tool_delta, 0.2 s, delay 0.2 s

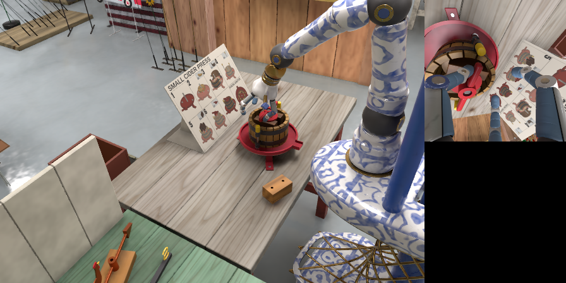R 95 719 1070, -32 92 24, -74 -40 54, 73, tips 0 -50 147, 36 20 147, -36 21 147. Base. Camera 914, -5 62 78, 100 8 0

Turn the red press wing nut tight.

R501499501499500500482t500521497i500500500m500500500 B500500500
